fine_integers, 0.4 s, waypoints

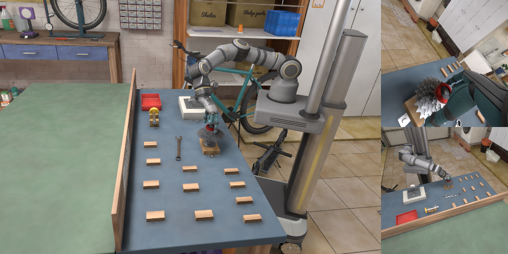R 334 438 898, -1 0 -100, -64 77 1, 51, tips 13 -3 105, 13 84 105, 5 36 62. Base. Camera 181 1316 1377, 22 -85 -48, -96 -28 6
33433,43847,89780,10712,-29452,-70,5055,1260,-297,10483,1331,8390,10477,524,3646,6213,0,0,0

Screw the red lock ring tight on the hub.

33534,44042,89731,10624,-29503,-25,3563,1264,-603,10382,1125,7247,10712,526,3660,6161,-1,5,-1
